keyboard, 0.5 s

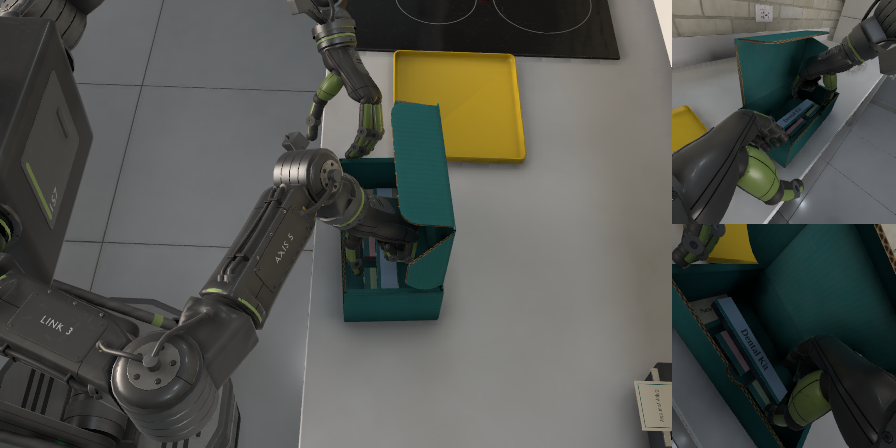R 68 964 635, 3 98 -19, 93 4 38, 37, tips 15 11 124, 15 83 126, 6 44 74, -10 40 66, -21 40 59. L 0 939 828, -36 73 -59, -84 3 54, 54, tips 15 -12 124, 21 -81 125, 4 -81 125, -13 -82 122, -27 -84 109. Base. Camera 1023, 0 81 59, 100 0 0

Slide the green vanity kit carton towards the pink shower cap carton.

R> d1 f7 w3 i1 e19 l2
